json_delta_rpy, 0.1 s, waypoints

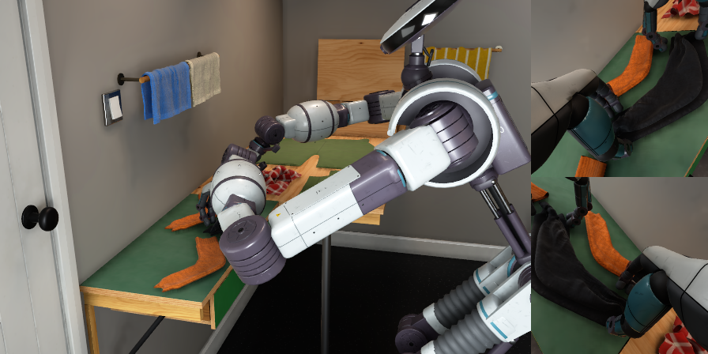R 726 -292 808, -1 -1 -100, 88 47 -1, 56, tips 21 20 153, 30 96 155, 6 96 154. L 717 -58 809, 1 0 -100, -89 45 0, 56, tips 21 -20 153, 30 -96 154, 6 -96 154. Base. Camera 110 1500 1491, 27 -91 -31, -96 -27 -2

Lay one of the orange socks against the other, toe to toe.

{"right": {"position": {"x": 0.7, "y": 0.0, "z": 19.1}, "grip": 0.40, "thumb": {"thumb_x": 0.5, "thumb_y": 4.9, "thumb_z": 0.0}, "index": {"index_x": 0.0, "index_y": -3.0, "index_z": 0.0}, "middle": {"middle_x": 0.0, "middle_y": -2.5, "middle_z": 0.0}}, "left": {"position": {"x": 1.7, "y": -0.1, "z": 19.2}, "rotation": {"roll": 0.0, "pitch": 0.1, "yaw": 0.0}, "grip": 0.40, "thumb": {"thumb_x": 0.0, "thumb_y": -4.9, "thumb_z": 0.0}, "index": {"index_x": 0.0, "index_y": 3.0, "index_z": 0.0}, "middle": {"middle_x": 0.0, "middle_y": 2.5, "middle_z": 0.0}}, "base": {"forward": 0.2, "left": 0.0, "turn_left": 0.0}}
